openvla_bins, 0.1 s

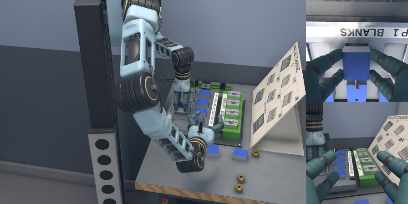R 189 62 1328, 36 -52 78, 93 17 -31, 58, tips 19 -38 131, 19 37 131, -19 37 131, -19 -37 131. L 119 12 1596, 3 83 55, 23 -54 81, 33, tips 19 24 130, 19 -26 131, -19 -25 131, -19 24 131. Base. Camera 922, -3 -84 -55

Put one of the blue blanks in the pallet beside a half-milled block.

128 128 128 128 128 128 134 128 128 128 128 128 128 128 128 128 128 128 128 128 128 128 128 128 128 42 128 128 128 128 128 128 128 128 128 128 128 128 128 128 128
